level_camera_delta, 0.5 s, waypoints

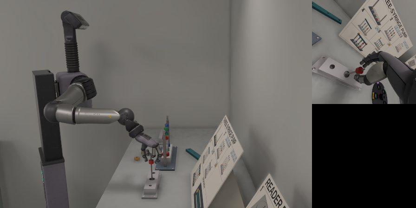R -38 488 1201, 0 100 0, 94 0 -35, 31, tips 12 17 104, 20 61 105, 5 61 105, -8 34 55. Base. Camera 604, -1 21 98, 100 4 0

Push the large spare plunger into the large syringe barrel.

R499503500500500500490t500505500i500495500m500496500r500500500 B500500500
